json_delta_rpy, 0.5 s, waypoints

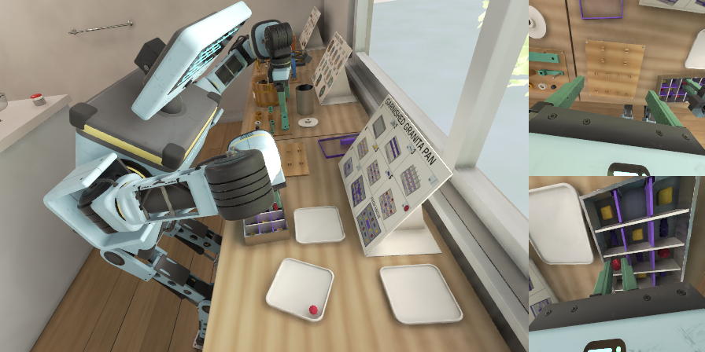R 374 -3 51, 16 5 -99, -95 -27 -16, 16. L 391 301 257, 1 0 -100, 0 -100 0, 110. Base. Camera 527 -634 659, -21 77 -60, 98 16 -13

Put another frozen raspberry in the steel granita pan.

{"right": {"position": {"x": 3.0, "y": 0.5, "z": -15.9}, "rotation": {"roll": -2.4, "pitch": 8.9, "yaw": -0.3}, "grip": 0.12}, "left": {"position": {"x": 0.2, "y": 0.0, "z": -0.1}}, "base": {"forward": 0.1, "left": -0.1, "turn_left": 0.0}}
